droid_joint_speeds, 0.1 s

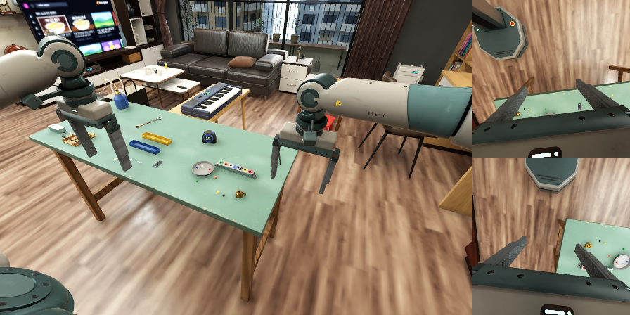R joints 101 4 -99 80 -77 84 -105, 616 82 1016, 0 0 -100, 0 100 0, 128. L joints 38 92 -20 115 99 -106 25, 401 565 1083, 0 0 -100, 0 100 0, 128. Torso joints 709. Camera 133 41 1448, 71 35 -61, 44 -90 0

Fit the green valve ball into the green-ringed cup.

[0.00, -0.01, 0.00, 0.00, 0.01, 0.01, 0.01, 0.00, -0.01, 0.02, -0.02, -0.01, 0.02, 0.02, -0.01, 0.31, 0.000]
